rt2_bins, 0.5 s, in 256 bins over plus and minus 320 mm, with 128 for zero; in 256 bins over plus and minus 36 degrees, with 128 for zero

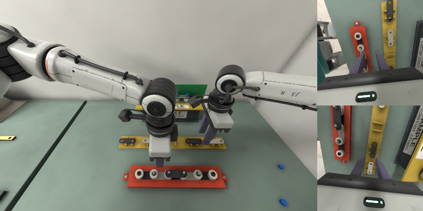R 436 -146 71, 0 -1 -100, 99 11 0, 42. L 330 24 83, 0 0 -100, 100 10 0, 42. Base. Camera 153 9 484, 73 8 -68, 11 -99 0

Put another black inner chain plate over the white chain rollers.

0 131 138 128 129 129 126 171 154 174 127 128 128 128 171 128 128 128
